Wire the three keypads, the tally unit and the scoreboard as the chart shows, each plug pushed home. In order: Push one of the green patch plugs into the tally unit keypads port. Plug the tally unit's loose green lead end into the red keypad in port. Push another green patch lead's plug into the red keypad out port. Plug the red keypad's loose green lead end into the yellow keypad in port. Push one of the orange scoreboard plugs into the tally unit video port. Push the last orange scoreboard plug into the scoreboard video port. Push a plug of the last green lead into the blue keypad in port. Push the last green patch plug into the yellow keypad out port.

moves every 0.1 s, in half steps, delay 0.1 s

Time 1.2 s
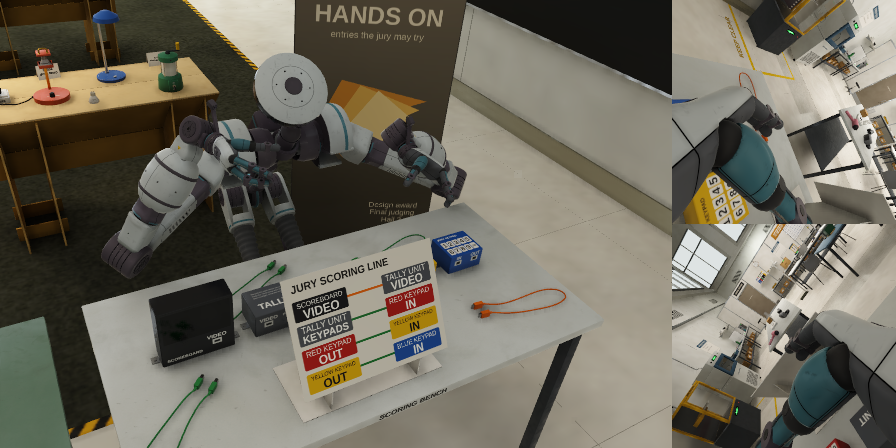C536 R468707604599509494493507401119t521486652i530630654m506630655e359797609 L584744638486521403406468506119t521513652i530370654m506370654e626802747

hold
Li499500500m500502500
Li497500500m500524498
Li494500500m500554482
Li493500499m502565454
Lm503546449
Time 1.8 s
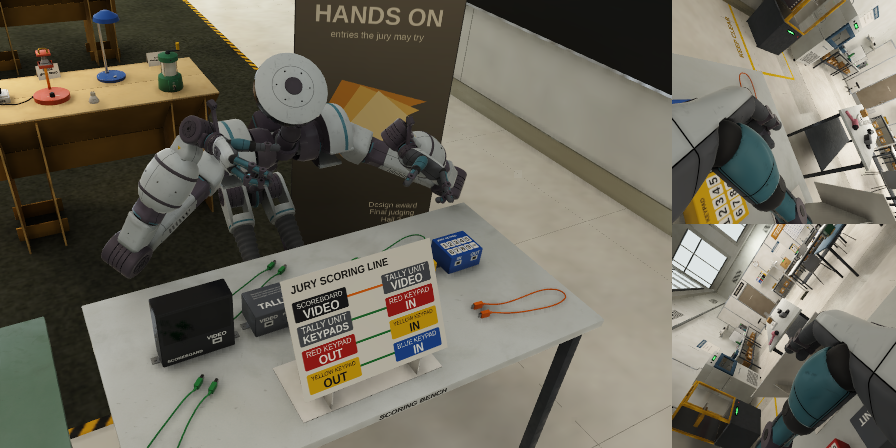C536 R468707604599509494493507401119t521486652i530630654m506630655e359797609 L584744638486521403406468506101t521514652i525371653m506414643e626802747

Lm502519465
hold
Lm500502492
Li499501500m500500494
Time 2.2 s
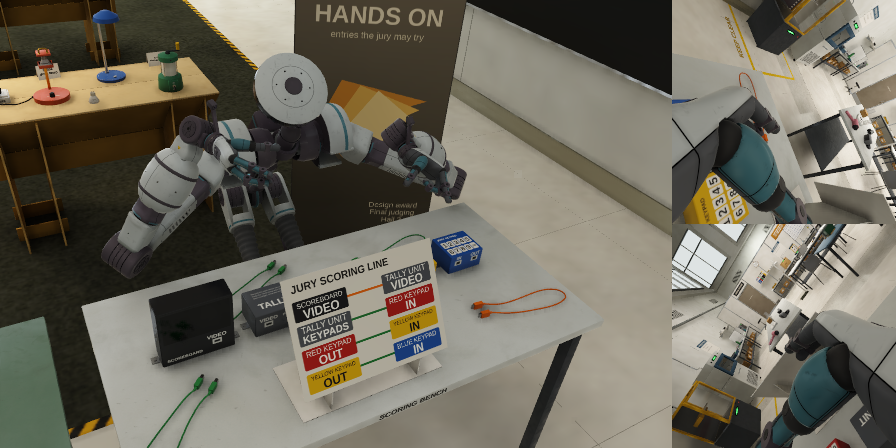C536 R468707604599509494493507401119t521486652i530630654m506630655e359797609 L584744638486521403406468506083t521514652i522374654m508445598e626802747

R500494500t500503501i500497501m500496500 L500494500t500497501i500504501
R500484500t500507501i500493501m500493500 L500484500t500493501i500506500
R500482500t500510501i500490501m500490500 L500482500t500490501i500507499
Rt500510500i500490500m500490500 Lt500490501i500507499
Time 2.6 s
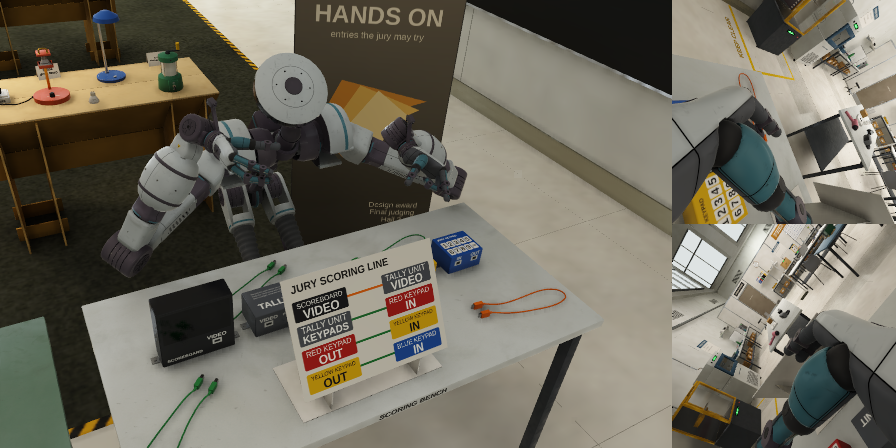C536 R468705604599508494493507401112t521492653i530623655m506625654e359796609 L584742638486521403406468506074t522508653i522382656m508445593e626801746

Rt500510500i500491500m500489500 Lt500490500i500508499
Rt500510500i500490500m500489500 Lt500490500i500509500
Rt500511500i500490500m500489500 Lt500490500i500510500
Rt500511500i500490500m500490500 Lt500490500i500510500
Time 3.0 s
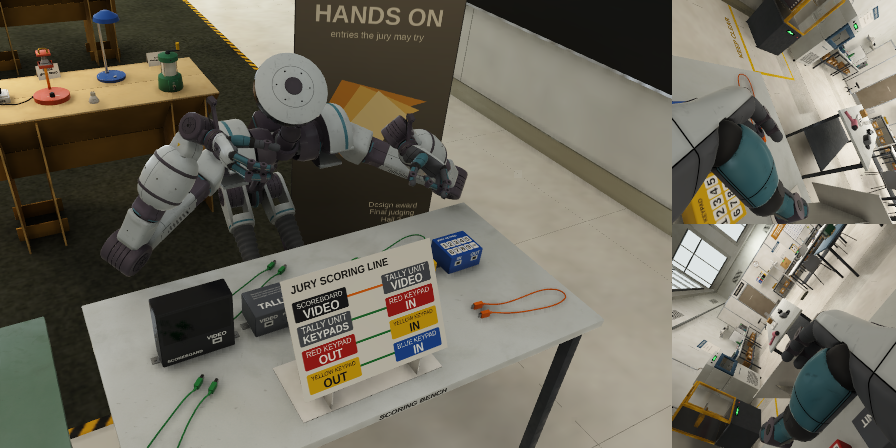C536 R468705604599509494493507401089t521503653i530612655m506612654e359795608 L584742638486521403406468506057t522497653i522392654m508445593e626801745

Rt500511500i500490500m500490500 Lt500490500i500511500
Rt500510500i500490500m500489500 Lt500490500i500511500
Rt500510500i500489500m500489500 Lt500490500i501511500
R499496502t500509500i500489500m500489500 L500496500t500490500i501511500
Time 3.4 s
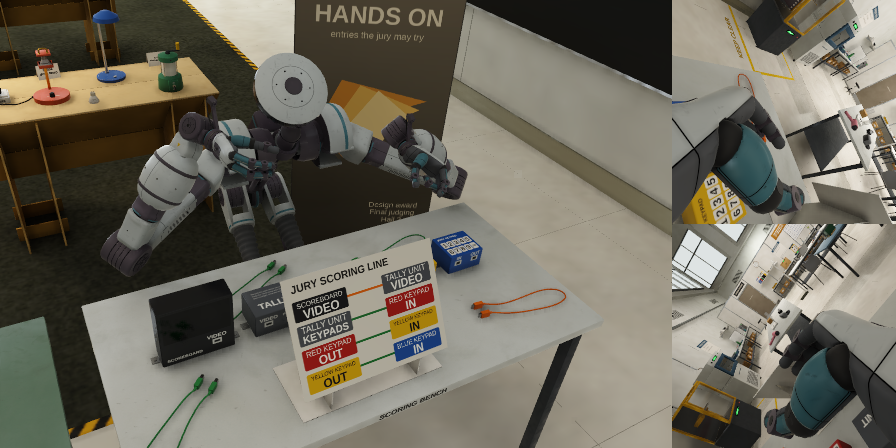C536 R468705604599509494493507401059t521518653i530597655m506597655e359795608 L584742638486521403406468506036t522483654i522407655m508445593e626801745

R499488502t500509500i500489500m500489500e492486506 L500488500t500490500i501511500e491506484
R497478501t500509500i500494500m500495500e487474508 L499478502t500490500i500505500e485508474
R497470501t500503500i500495500m500495500e485466512 L499470502t500490500i500504500e482502473
R497464501t500506498i500492498m500496499e488460511 L497462501t500494498i501508498m500500499e483492475
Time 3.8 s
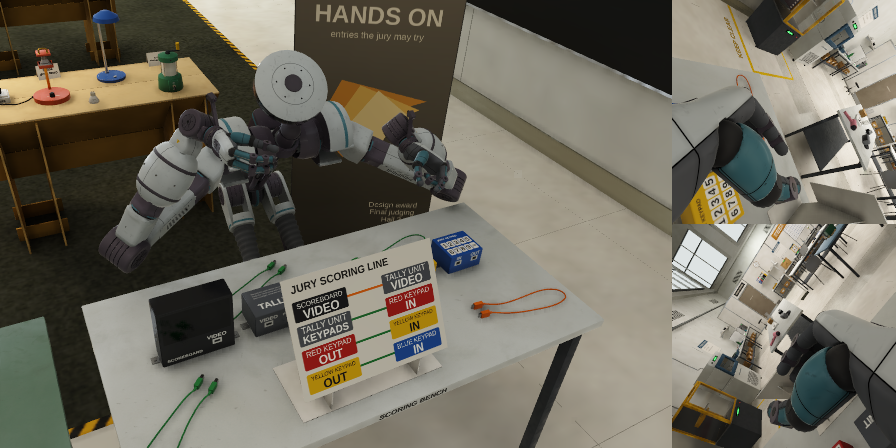C536 R468702604599509494493507401036t521529653i530586655m506586655e358792609 L584739638486521403406468507018t522471654i523418655m508445593e624801742

R499452502t500499500i500498500m500499500e488450511 L500452500t500500499i500501500m500501500e481482475
R500446500t500502500i500501500m500499500e491444508 L500448500t500499500i500499500e482474473
R500440500t501509498i500495498m500497499e492438504 L500440500t501492499i501506499m500500499e483470469
R500442500498500499500t502525493i500484495m500491497e494442504 L500444500t502475493i504524492m500500497e484468473
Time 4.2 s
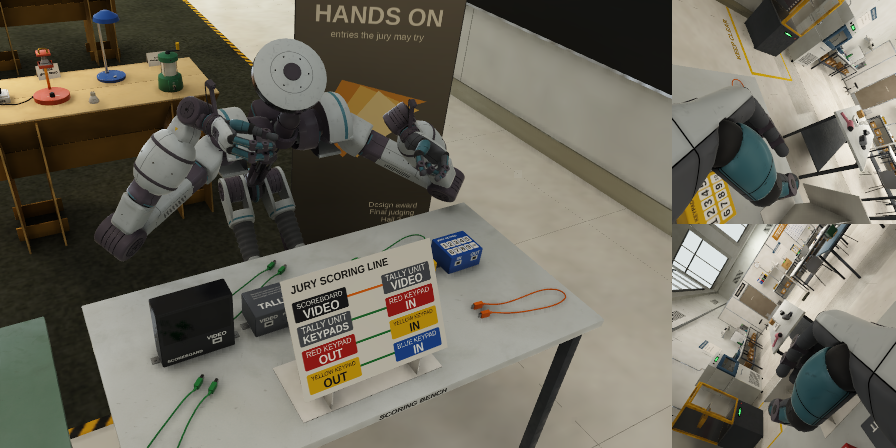C536 R468692605599509494493507400031t521531653i530582654m506583654e356782611 L584728638486521403406468507013t522467653i523421654m508446593e621798737

R500446500t500499501i500502501m500501501e494448504 L500446500t499501501i499498501m500500501e486466478
R500452500t499491503e496454505 L498452499t499502501i499495502m500500501e486468485
R500454500m500505502e496452505 L500452500498500499500t499511503i498486504m500500502e487466487
R499456502e496456505 L500456500e489470490
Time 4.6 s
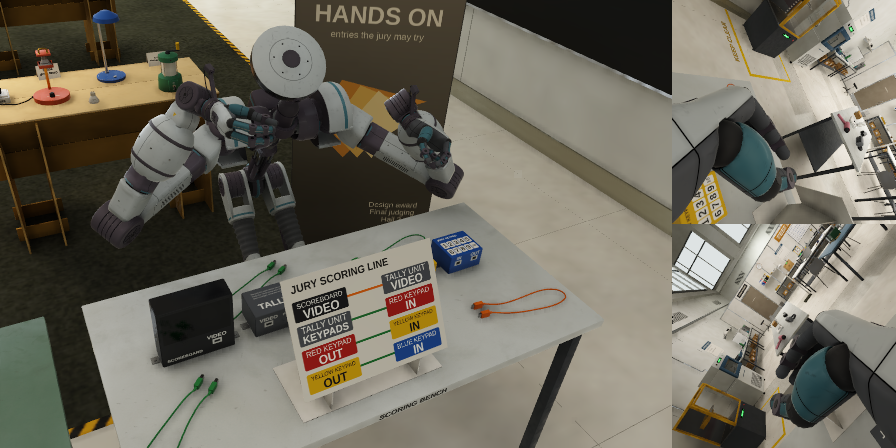C536 R468682605599508494493506400023t522538652i530580654m506582654e355771612 L584719638486521403406468507003t522459652i524426654m508446592e618791732

R499458502i500501500e498458506 L500458500e489470490
R498454499e499456504 L500454500e487466487
R498454499e498456506 L500454500e487466489
R500452500e498452506 L498452499e487464489
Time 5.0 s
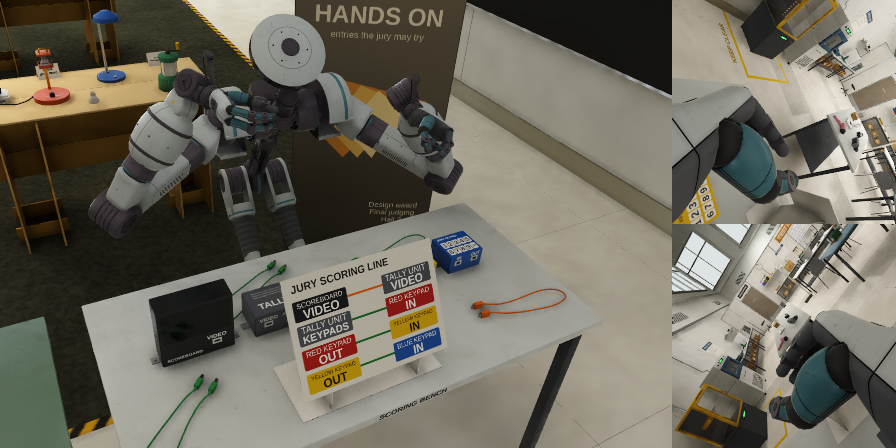C536 R468671605599508494493506400030t521533653i530583655m506583655e355762612 L584708638486520403405468507010t521464653i523420655m508446593e615785730

R499452502e498452506 L499450502e487462489
R499452502e497454508 L499452502e486462491
R499452502e497454508 L500454500e485464493
R499450502e497452508 L500450500e485462493
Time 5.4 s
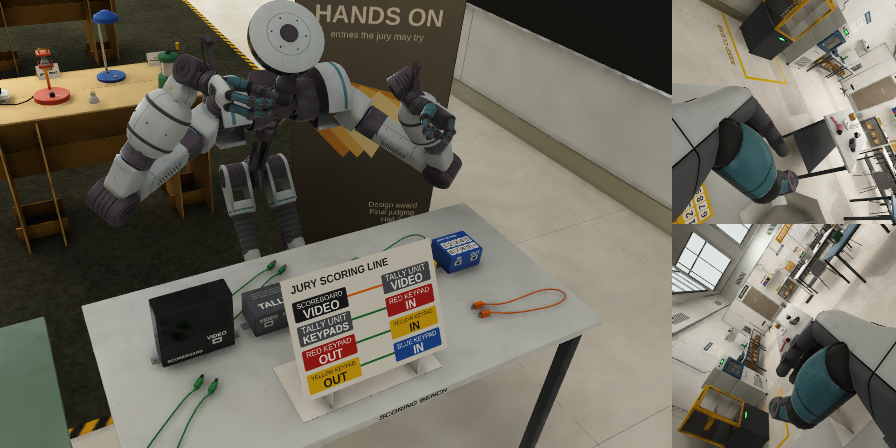C536 R468662605599508494494506400030t521533653i530583655m506583655e354752614 L583699638486521403405468507010t521464653i523420655m508446593e612777728

R497448501e497452509 L499448502e485460493
R497450501e496452511 L499450502e482462496
R499452502e496454513 L497452501e481462500
R499452502498500499500e496454513 L500452500e478462501
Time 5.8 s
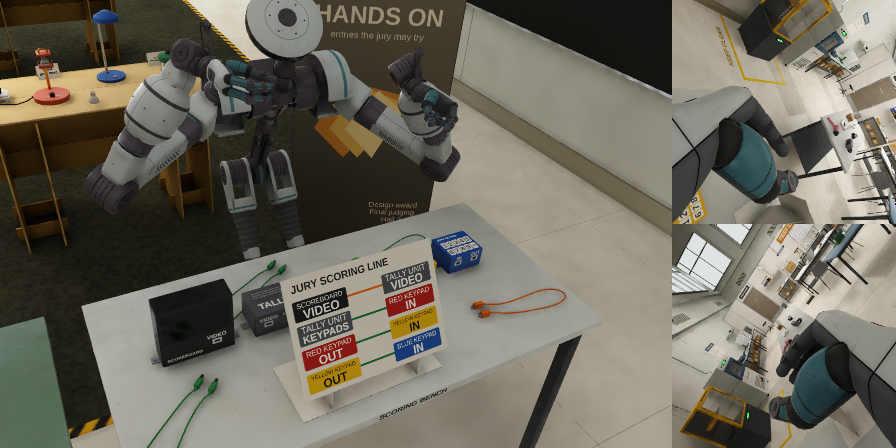C536 R467652606599508494494506400030t521533653i530583655m506583655e354742615 L583688639486520403405468507011t521464653i523420655m508446593e609769727

R499450502e496454513 L499452502e477462501
R500452500e497454516 L500452500e474464502
R500452500e496454518 L500452500e472464503
R500454500e497456520 L500454500e467466504
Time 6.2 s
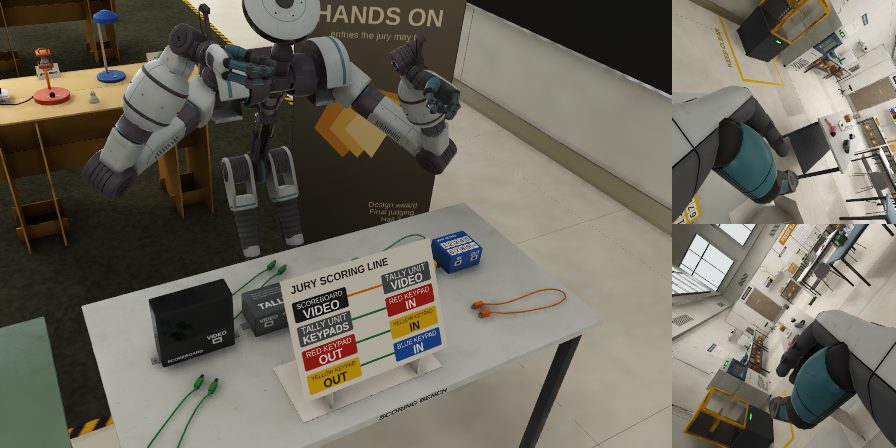C536 R467642606600508494494505400030t521533653i530583655m506583655e353733618 L583678639486520403405468507011t521464653i523420655m508446593e605761727

R500458500e497458522 L500458500e463470504
R501466498502502501500e496464526 L499466497e459476509
R502476494e495472528 L501478496e458484513
R503486492e499484521 L501488496e461494504
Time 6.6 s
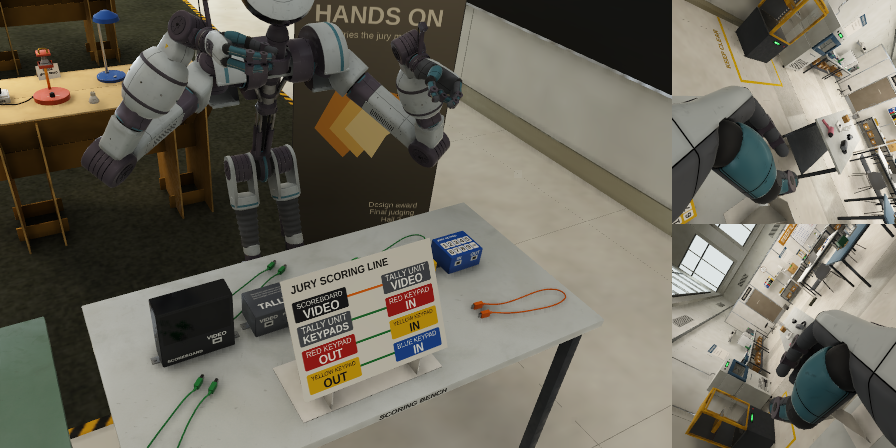C536 R467634606600508494493506400030t521533653i530583655m506583655e353725623 L583670639486520403405468507011t521464653i523420655m508446593e597755728

R505498491502500501500e503496509 L502500494502498501500e466508489
R505506491504500501500e506502500 L502508494e477512482
L502502494502500501500
L502496501500500500500
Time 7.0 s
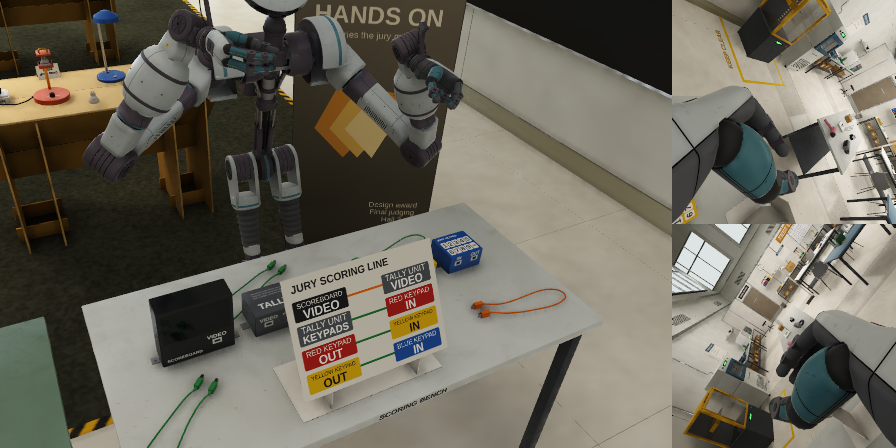C536 R468634604599509494493508401030t521533653i530583655m506583655e353724626 L584671637486522403406468506011t521464653i523420655m508446593e590756728

hold
L498494506
hold
R500498500
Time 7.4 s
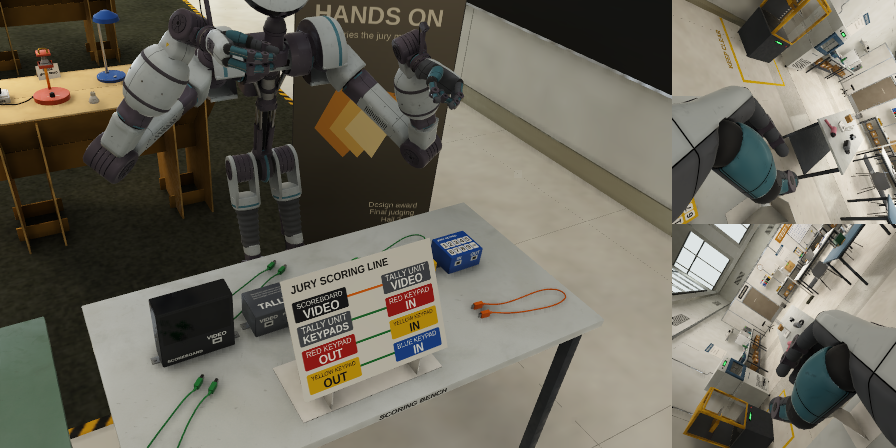C536 R468633604599509494493508401030t521533653i530583655m506583655e353723625 L584671638486522403406468506011t521464653i523420655m508446593e590756728

R505502497497500501500
R513506498496498505500e498494499
R523510499494496506500e496490499
R532514500493494508500e496486499
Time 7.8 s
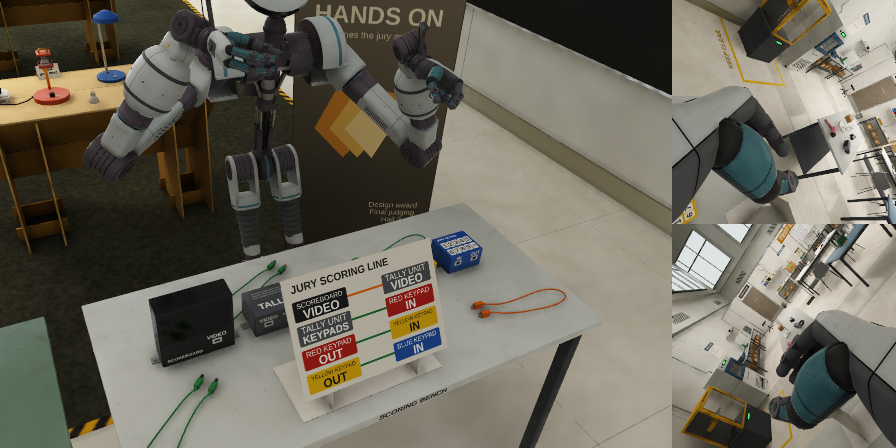C536 R470634604599511495494506400030t521533653i530583655m506583655e353723625 L584671637486522403406468506011t521464653i523420655m508446593e590756728

R539520496492494510500e497486497
R544524496489492513500e497482497
R551534492487492515500e495482496
R556542491486490516500e495482496
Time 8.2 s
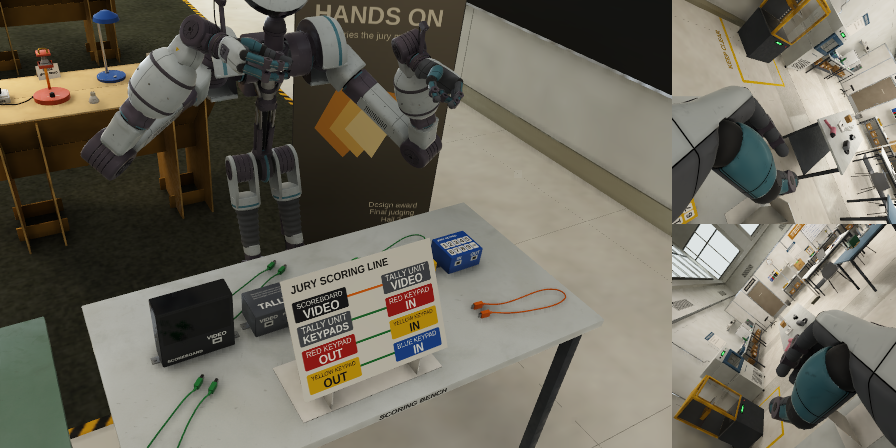C536 R478640603598519499499500400030t521533653i530583655m506583655e353720625 L584671638486522403406468506011t521464653i523420655m508446593e590756728

R558548492484490518500e494478498
R560556491483488520500e492476499
R561566489482488522500e492476499
R559576488482488523500e492476499
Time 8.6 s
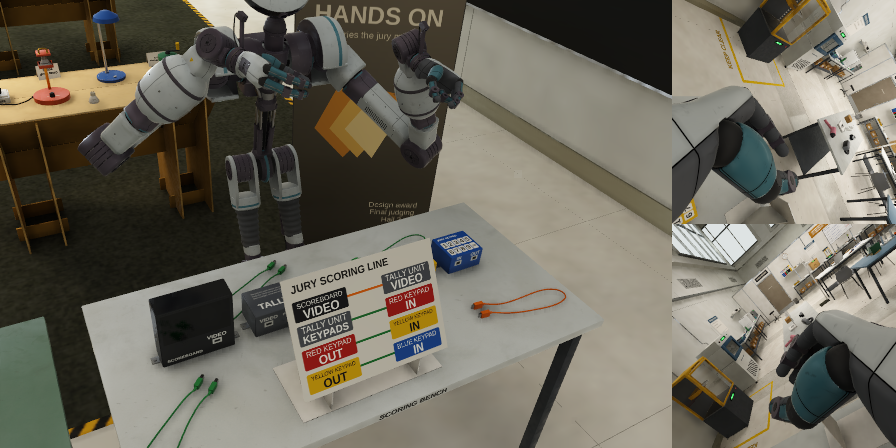C536 R490651601595532503507489401030t521533653i530583655m506583655e351716624 L584670638486521403406468506011t521464653i523420655m508446593e590756727

R555584487482488523500e489474501
R552594484482486523500e487474502
R546602482482486523500e484474503
R538606481479486525500e486474504
